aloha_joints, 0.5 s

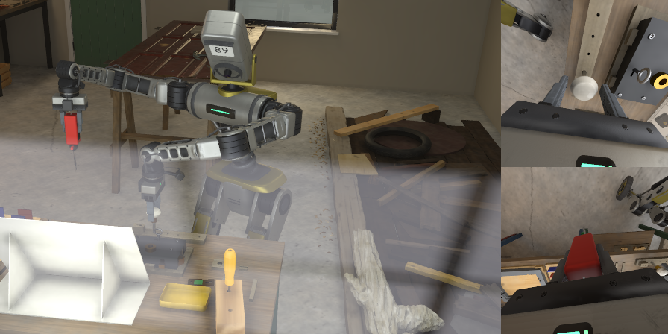R joints 93 92 -73 104 -85 109 158, 330 -480 269, 0 0 -100, -56 83 0, 42. L joints 92 2 -107 89 92 -73 22, 385 -62 89, 0 -1 -100, 90 43 0, 60. Torso joints 402. Base. Camera 1733 1149 1027, -78 -49 -39, -55 84 3
[1.606, 0.033, -1.867, 1.556, 1.609, -1.271, 0.382, 0.55, 1.623, 1.600, -1.279, 1.808, -1.490, 1.905, 2.766, 0.38, 0.402, 0.000, 0.000, 0.000]

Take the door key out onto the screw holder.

[1.654, 0.119, -1.817, 1.573, 1.653, -1.328, 0.304, 0.55, 1.625, 1.597, -1.276, 1.809, -1.489, 1.910, 2.769, 0.29, 0.402, 0.000, 0.000, 0.000]
